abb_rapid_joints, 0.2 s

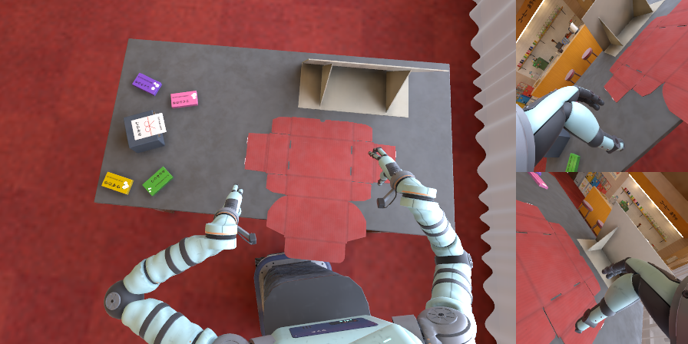R joints 26 40 -5 126 65 -109 63, 490 -257 941, 14 1 -99, 99 8 14, 81, tips 13 -10 103, 18 89 104, 3 90 105. L joints 49 69 -40 135 78 -93 85, 437 189 953, 0 0 -100, -97 26 0, 66, tips 13 0 104, 18 -79 105, 4 -79 105. Torso joints 237. Base. Camera 328 126 1886, 21 -1 -98, -14 -99 -2
T_ROB_R: MoveAbsJ [25.8,40.1,-5.4,126.3,65.2,-109.0,63.5], vmax, fine, tool0;
T_ROB_R: g_MoveTo 80.6;
T_ROB_R: Set_thumb [12.8,-10.4,103.3];
T_ROB_R: Set_index [17.8,89.0,104.3];
T_ROB_R: Set_middle [3.4,89.7,105.3];
T_ROB_L: MoveAbsJ [49.4,68.5,-40.3,134.7,78.1,-93.4,85.1], vmax, fine, tool0;
T_ROB_L: g_MoveTo 66.4;
T_ROB_L: Set_thumb [13.0,0.3,104.4];
T_ROB_L: Set_index [18.0,-78.8,105.5];
T_ROB_L: Set_middle [3.7,-78.6,105.2];
Set_torso [236.9];
Set_base [0.0,0.0,0.0];

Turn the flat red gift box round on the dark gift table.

T_ROB_R: MoveAbsJ [25.1,39.4,-5.2,123.1,60.8,-103.3,58.7], vmax, fine, tool0;
T_ROB_R: Set_thumb [12.6,-10.3,103.3];
T_ROB_R: Set_index [17.8,88.0,104.3];
T_ROB_R: Set_middle [3.4,88.7,105.3];
T_ROB_L: MoveAbsJ [48.3,65.5,-41.0,132.3,73.6,-91.3,82.6], vmax, fine, tool0;
T_ROB_L: g_MoveTo 65.0;
T_ROB_L: Set_thumb [13.0,-1.7,104.4];
T_ROB_L: Set_index [17.9,-78.1,105.4];
T_ROB_L: Set_middle [3.7,-77.6,105.3];
Set_base [-0.1,0.1,0.0];
